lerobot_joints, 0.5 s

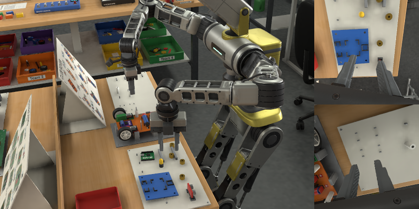R joints 113 44 -117 108 -78 75 66, 425 -188 96, 0 0 -100, -12 -99 0, 29. L joints 123 60 -122 101 -75 85 -74, 436 317 150, 0 0 -100, -94 34 0, 38. Torso joints 400. Base. Camera 769 1293 948, -25 -81 -53, -95 32 -5
{"right_j1.pos": 112.5, "right_j2.pos": 44.0, "right_j3.pos": -117.2, "right_j4.pos": 108.1, "right_j5.pos": -77.9, "right_j6.pos": 74.8, "right_j7.pos": 65.7, "right_grip.pos": 26, "left_j1.pos": 123.4, "left_j2.pos": 59.9, "left_j3.pos": -121.7, "left_j4.pos": 101.2, "left_j5.pos": -74.5, "left_j6.pos": 84.9, "left_j7.pos": -73.8, "left_grip.pos": 34, "t1.pos": 399.9, "forward.pos": 0.0, "left.pos": 0.0, "turn_left.pos": 0.0}

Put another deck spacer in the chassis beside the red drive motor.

{"right_j1.pos": 111.1, "right_j2.pos": 60.1, "right_j3.pos": -120.9, "right_j4.pos": 110.1, "right_j5.pos": -84.1, "right_j6.pos": 75.1, "right_j7.pos": 51.2, "right_grip.pos": 26, "left_j1.pos": 123.4, "left_j2.pos": 59.9, "left_j3.pos": -121.7, "left_j4.pos": 101.2, "left_j5.pos": -74.6, "left_j6.pos": 84.9, "left_j7.pos": -73.8, "left_grip.pos": 34, "t1.pos": 399.8, "forward.pos": -0.1, "left.pos": -0.1, "turn_left.pos": 0.0}
